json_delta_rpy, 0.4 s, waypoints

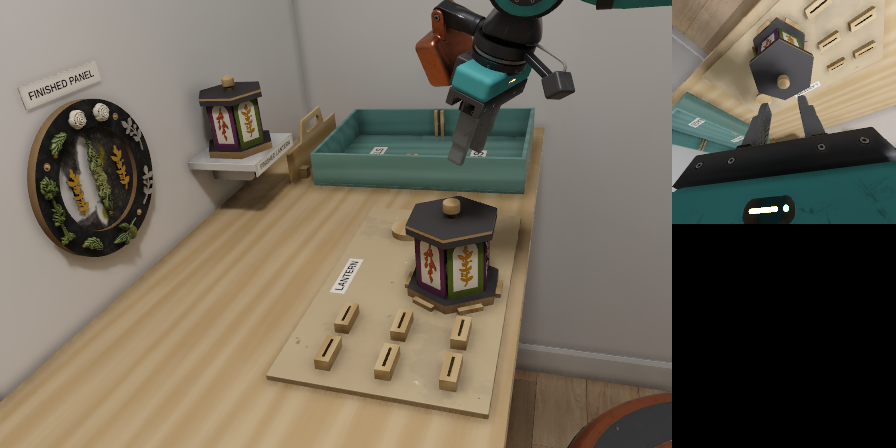R 418 -146 235, 25 -22 -94, 65 76 -1, 38. Camera 544 559 512, 7 -88 -46, -99 -2 -11

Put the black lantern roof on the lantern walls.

{"done": true}
